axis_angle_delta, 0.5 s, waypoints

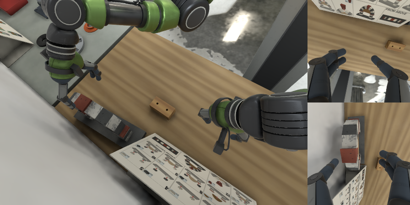R 705 -406 279, 9 -3 -100, -97 -23 -8, 98, tips 0 -58 146, 12 57 147, -12 57 147. L 530 -32 231, -12 -1 -99, 20 -98 -1, 60, tips 0 39 145, 12 -38 146, -12 -38 147. Base. Camera 722 -28 739, -23 -36 -91, -66 74 -13

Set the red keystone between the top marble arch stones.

right position: -9.0 -1.5 -0.6; rotation: -0.29 -0.84 0.45 29.1; gripper: 10.0; thumb: 0.0 -0.1 0.0; index: 0.0 0.2 0.0; middle: 0.0 0.2 0.0
left position: 0.0 0.0 0.0; gripper: 6.0; thumb: 0.0 0.0 0.0; index: 0.0 0.0 0.0; middle: 0.0 0.0 0.0
base: 0.0 0.0 0.0
